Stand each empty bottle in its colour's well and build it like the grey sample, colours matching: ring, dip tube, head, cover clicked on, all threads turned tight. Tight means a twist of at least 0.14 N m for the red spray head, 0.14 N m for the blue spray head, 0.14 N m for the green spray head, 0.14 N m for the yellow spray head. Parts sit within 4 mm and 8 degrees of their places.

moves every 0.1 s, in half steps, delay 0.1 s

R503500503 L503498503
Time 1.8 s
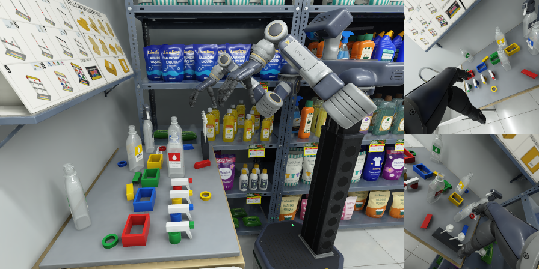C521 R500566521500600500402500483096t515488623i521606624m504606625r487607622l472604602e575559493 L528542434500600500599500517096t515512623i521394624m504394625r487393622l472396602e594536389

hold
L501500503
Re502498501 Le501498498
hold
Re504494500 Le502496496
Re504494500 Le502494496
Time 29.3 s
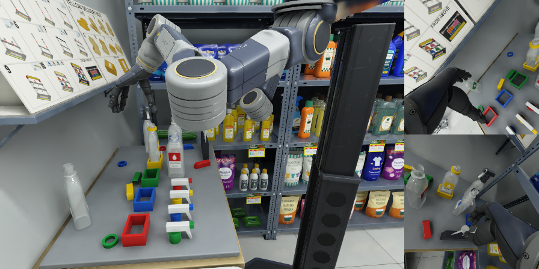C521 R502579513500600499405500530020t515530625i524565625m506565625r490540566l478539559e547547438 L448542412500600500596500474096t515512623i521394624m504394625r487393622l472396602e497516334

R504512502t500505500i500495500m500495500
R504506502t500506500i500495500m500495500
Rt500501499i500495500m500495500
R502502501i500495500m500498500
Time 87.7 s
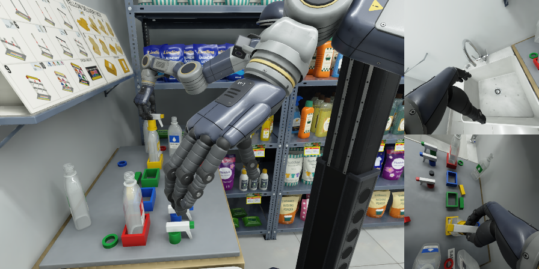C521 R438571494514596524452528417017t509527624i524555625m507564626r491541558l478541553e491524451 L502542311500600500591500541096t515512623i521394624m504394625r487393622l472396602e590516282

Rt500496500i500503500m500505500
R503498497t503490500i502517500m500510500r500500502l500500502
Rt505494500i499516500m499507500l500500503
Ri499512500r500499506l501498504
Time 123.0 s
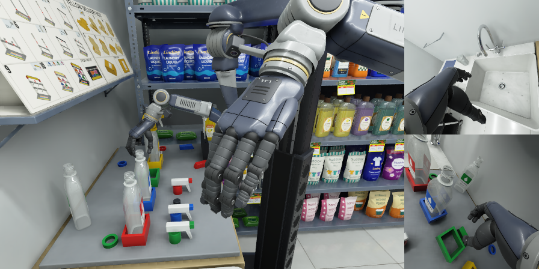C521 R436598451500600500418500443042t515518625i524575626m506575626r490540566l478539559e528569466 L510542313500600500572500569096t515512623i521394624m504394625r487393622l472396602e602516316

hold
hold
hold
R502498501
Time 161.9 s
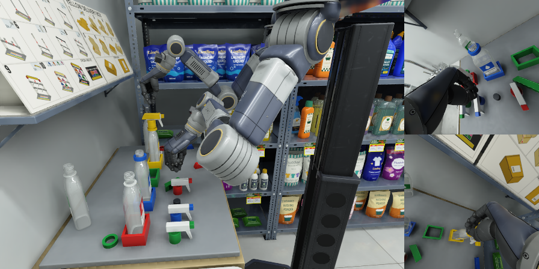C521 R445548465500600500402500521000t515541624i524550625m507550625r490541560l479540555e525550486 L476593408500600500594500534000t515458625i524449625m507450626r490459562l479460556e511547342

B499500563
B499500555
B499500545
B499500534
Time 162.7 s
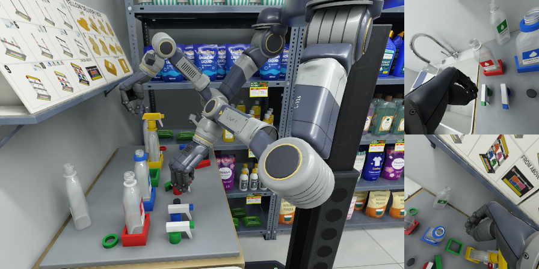C521 R440548430500600500400500497000t515541624i524550625m507550625r490541560l479540555e511550468 L484593383500600500583500556000t515458625i524449625m507450626r490459562l479460556e536547326

hold
hold
hold
hold
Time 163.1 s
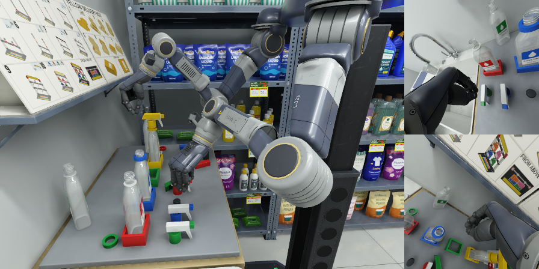C521 R440548431500600500400500498000t515541624i524550625m507550625r490541560l479540555e511550468 L484593383500600500583500556000t515458625i524449625m507450626r490459562l479460556e536547326

hold
hold
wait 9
R505518509497494501500m500499499
R509538519494486499500t500493502i502509502m500510502r500500501l500500501
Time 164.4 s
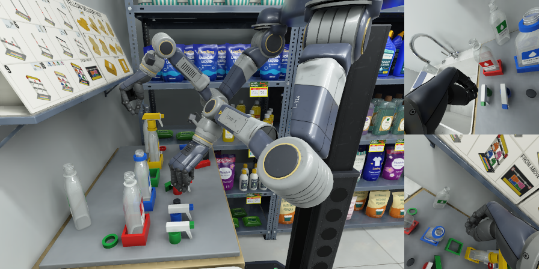C521 R440548431500600500400500498000t515541624i524550625m507550625r490541560l479540555e511550468 L484593383500600500583500556000t515458625i524449625m507450626r490459562l479460556e536547326

R523558532489480500500t499470503i503530504m502533504r500500502l500500502
R536570542487474499500t500454501i502544502m501547501
R548580545486472498500t500460498i500540498m499536499r500500502l500500502
R552586540484470497500i497524496m498522496r500500502l500500502
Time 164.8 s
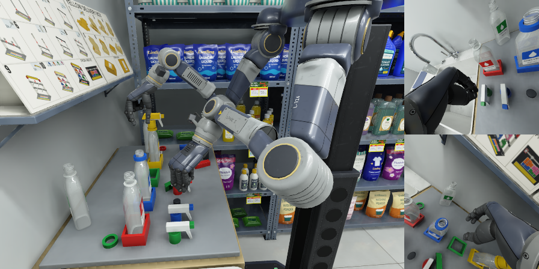C521 R444560436501600494401500483049t514515628i527578629m508580629r490541562l478540556e522559474 L484593383500600500583500556000t515458625i524449625m507450626r490459562l479460556e536547326

R551592533485468496500i497510497
R549594528487468494500t500497499r500500502
R543598523487470494500l500499501
R538602518485470494500r500500502
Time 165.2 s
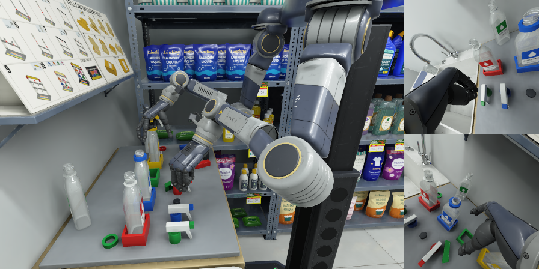C521 R455580444507598483408500460092t515492624i523597627m506602625r490541564l478540558e541567478 L484593383500600500583500556000t515458625i524449625m507450626r490459562l479460556e536547326

R533604514486468492500
R530602511488468493500l501500501
R525592508490472493500
R519582506492476494500
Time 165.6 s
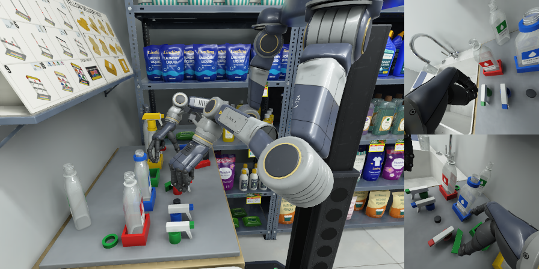C521 R462603446517595476420499440093t515492624i523598627m506602625r490541566l478539559e548569479 L484593383500600500583500556000t515458625i524449625m507450626r490459562l479460556e536547326

R512564503493482495500
R508546501495488496500
R506524501r500499500
R504506500500498500500
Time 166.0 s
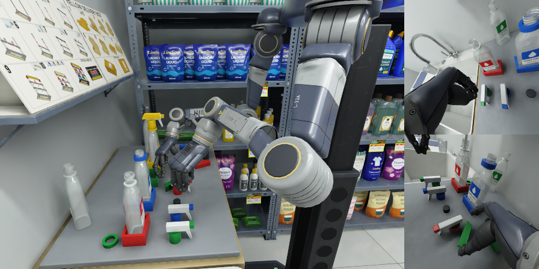C521 R465618447525593473429499429093t515492624i523598627m506602625r490541566l479539560e546569480 L484593383500600500583500556000t515458625i524449625m507450626r490459562l479460556e536547326

R502498501
hold
hold
hold
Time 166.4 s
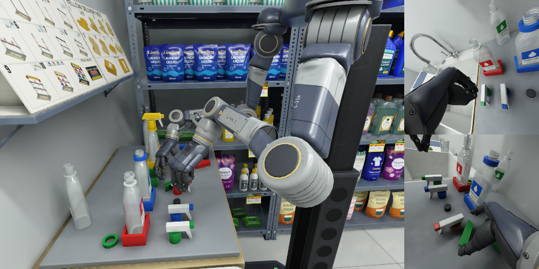C521 R466619447525593473430499429093t515492624i523598627m506602625r490540566l479539560e546568480 L484593383500600500583500556000t515458625i524449625m507450626r490459562l479460556e536547326

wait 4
R501520498
R501540498
R503546499
R502542501
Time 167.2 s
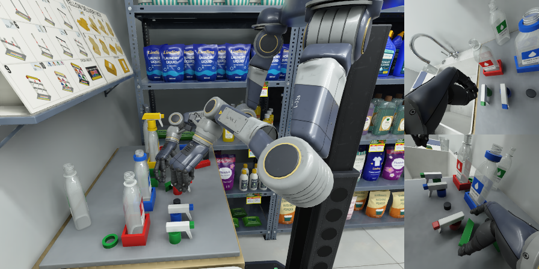C521 R465623447526593473430499429093t515492624i523598627m506602625r490540566l479539560e545568480 L484593383500600500583500556000t515458625i524449625m507450626r490459562l479460556e536547326

R502534501
R502526501
R502516501
R503508499
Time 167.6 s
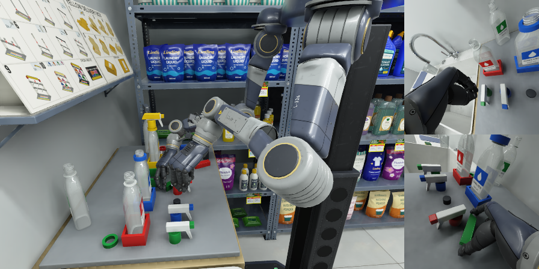C521 R465631447526593473430499429093t515492624i523598627m506602625r490540566l479539560e543568480 L484593383500600500583500556000t515458625i524449625m507450626r490459562l479460556e536547326

hold
R502500501
hold
hold
Rt500503500m500497500
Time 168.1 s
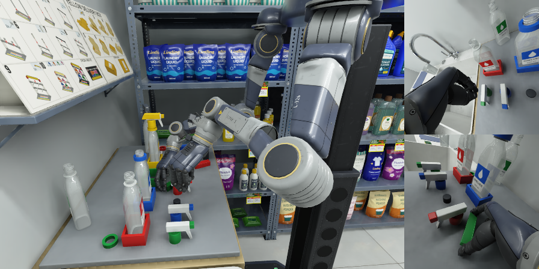C521 R465632447525593473430499429093t515492624i523598627m506602625r490540566l479539560e543568480 L484593383500600500583500556000t515458625i524449625m507450626r490459562l479460556e536547326

Rt500506500i500502498m500494500
Rt500506500i500502498
Rt500506500i500502498m500494500
Rt500506500m500495500
Rt500501500i501508498m500495500
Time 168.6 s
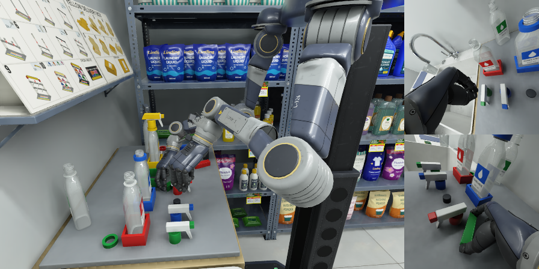C521 R465632447525593473430499429082t515499624i523596627m506595625r490540566l479539560e543568480 L484593383500600500583500556000t515458625i524449625m507450626r490459562l479460556e536547326

Rm500495500
Rm500495500
Rm500495500
Rm500495500
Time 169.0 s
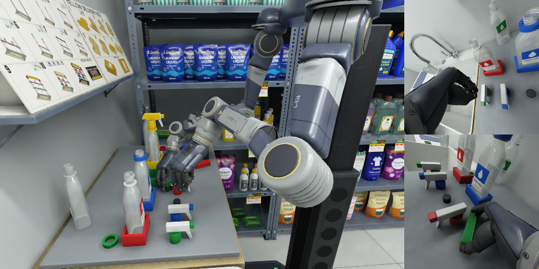C521 R465632447525593473430499429082t515499624i524603625m506589625r490540566l479539560e543568480 L484593383500600500583500556000t515458625i524449625m507450626r490459562l479460556e536547326

Rm500495500
Rm500495500
Rt500506501i500499500m500499500
Rt500511501i500497501m500498500r500500498l500500498
Rt500512501i500497501r500500497
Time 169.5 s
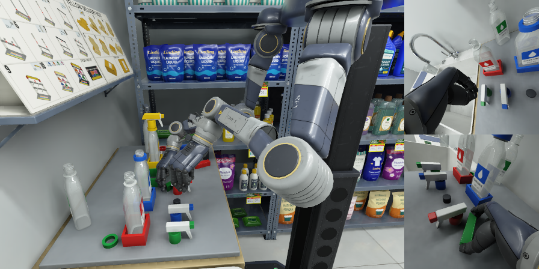C521 R465632447525593473430499429078t515500624i524601626m506585625r490540566l479539560e543568480 L484593383500600500583500556000t515458625i524449625m507450626r490459562l479460556e536547326

Ri500499500m500495499l501500497
R503500499t500506500m500493499r500500497
Ri500499500m500492499r500500497l501500497
Rt500506500m500492499
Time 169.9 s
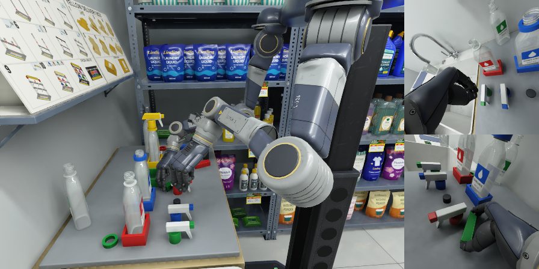C521 R465632447525593473430499429074t515504624i524599626m506587625r491540562l480539556e543568480 L484593383500600500583500556000t515458625i524449625m507450626r490459562l479460556e536547326

Ri500499500m500491499r500500497l500500498
Rl500500498
Rt499507500i500499500r499500497l500500498
hold
Rm500492499r500501498l500501498
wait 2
Rr499501499l500501499
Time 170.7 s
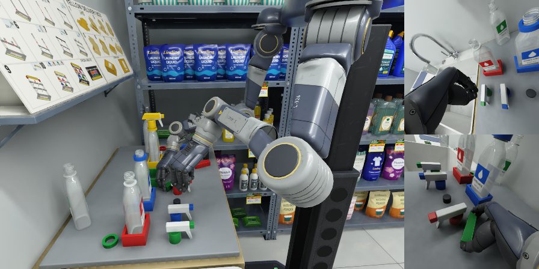C521 R465632447525593473430499429072t515504624i524597626m506587625r490541557l479541551e543568480 L484593383500600500583500556000t515458625i524449625m507450626r490459562l479460556e536547326

hold
hold
Rr500502499l500501500
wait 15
R502480501
R504462502503498503500
R504462506509492510500
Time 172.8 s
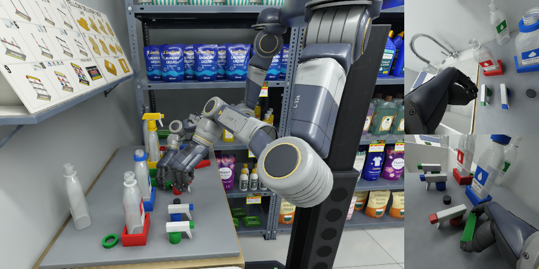C521 R465629447525593474430499429072t515504624i524597626m506586625r490543556l478542551e544568480 L484593383500600500583500556000t515458625i524449625m507450626r490459562l479460556e536547326

R506474511513488516500
R505480519517484522500
R506484522518482525500
R506488527517484527500
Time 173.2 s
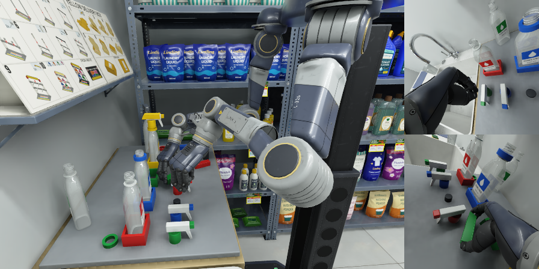C521 R466624450514598486438497422072t515504624i524597626m506586625r490543556l478542551e548569479 L484593383500600500583500556000t515458625i524449625m507450626r490459562l479460556e536547326

R510494528517484527500
R510496528515482526500
R510496528514482528500
R514500528514484528500
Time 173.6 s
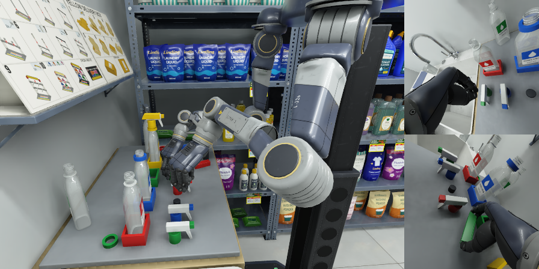C521 R466623457494600498449495414072t515504624i524597626m506586625r490543556l478542551e555570478 L484593383500600500583500556000t515458625i524449625m507450626r490459562l479460556e536547326

R517502527514484528500
R519504528512482529500
R522504525509482530500
R527506518509484530500
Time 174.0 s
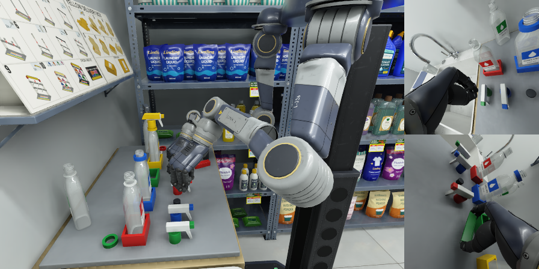C521 R469623463473596505462494408072t515504624i524597626m506586625r490543556l478542551e564570475 L484593383500600500583500556000t515458625i524449625m507450626r490459562l479460556e536547326

R529506513509484530500
R533506503509482530500
R533506495507484529500
R528504490506486527500
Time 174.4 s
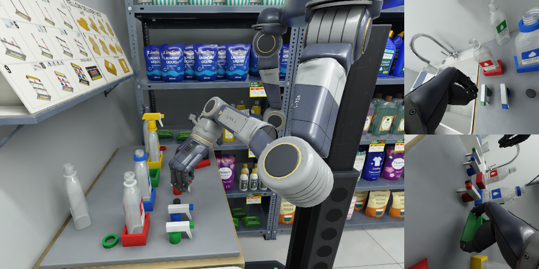C521 R475624465451587506475493403072t515504624i524597626m506586625r490543556l478542551e575569470 L484593383500600500583500556000t515458625i524449625m507450626r490459562l479460556e536547326

R524504489505486524500
R517506490503488519500
R511506494501492513500
R505504498
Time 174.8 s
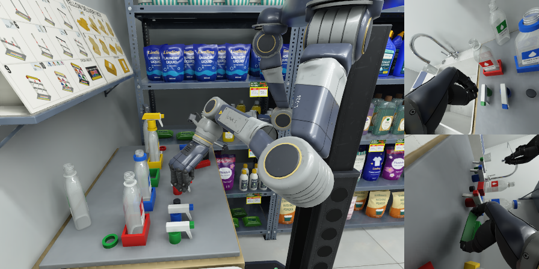C521 R478625462437578504485493401072t515504624i524597626m506586625r490543556l478542551e582567467 L484593383500600500583500556000t515458625i524449625m507450626r490459562l479460556e535547326

R503502499501500503500
hold
hold
R502498501
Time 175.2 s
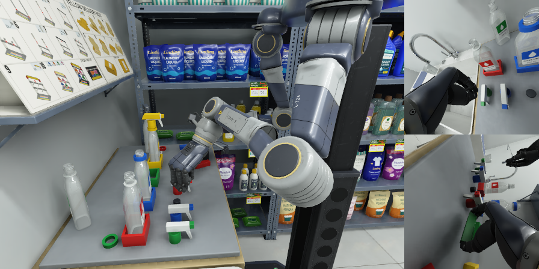C521 R479626462435576504486493401072t515504624i524597626m506586625r490543556l478542551e583567467 L484593383500600500583500556000t515458625i524449625m507450626r490459562l479460556e535547326

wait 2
R502508501498500499500
R500522500496500498500
R500526500496500498500
R502524501
